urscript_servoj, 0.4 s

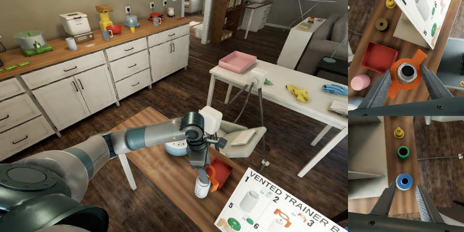R joints 33 63 -38 99 -100 77 -42, 564 -425 180, 14 29 -95, 91 -42 0, 48. L joints 38 34 -49 124 -123 97 -7, 488 109 186, 9 -28 -96, -96 -28 0, 69. Torso joints 877. Base. Camera 126 41 808, 63 38 -68, 52 -85 0
servoj([0.5750, 1.1014, -0.6603, 1.7302, -1.7442, 1.3508, -0.7249]) # right
rq_move(160) # right
servoj([0.6553, 0.5959, -0.8636, 2.1588, -2.1398, 1.6995, -0.1173]) # left
rq_move(118) # left
set_torso([0.877])
set_base([0.000, 0.000, 0.0000])

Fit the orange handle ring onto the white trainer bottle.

servoj([0.5503, 1.0388, -0.6940, 1.6988, -1.8096, 1.3050, -0.7172]) # right
servoj([0.5751, 0.6017, -0.8886, 2.0937, -2.2237, 1.6068, -0.1894]) # left
rq_move(135) # left
set_base([0.000, 0.000, 0.0003])
